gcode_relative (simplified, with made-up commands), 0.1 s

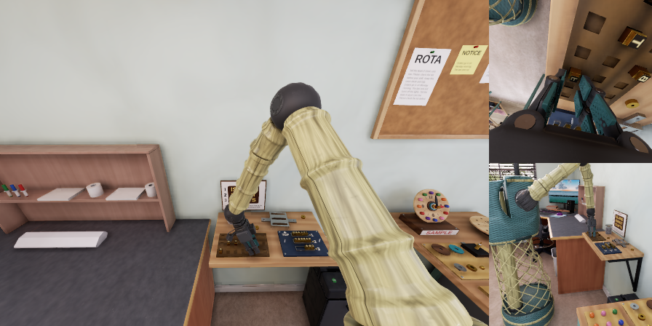R 654 -210 39, -10 -36 -93, 97 -25 0, 27. Base. Camera 139 -24 728, 88 -24 -41, -26 -96 0

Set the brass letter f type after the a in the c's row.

G91 G1 X0.0 Y0.0 Z0.0 A0.0 B0.0 C0.0 S8.8
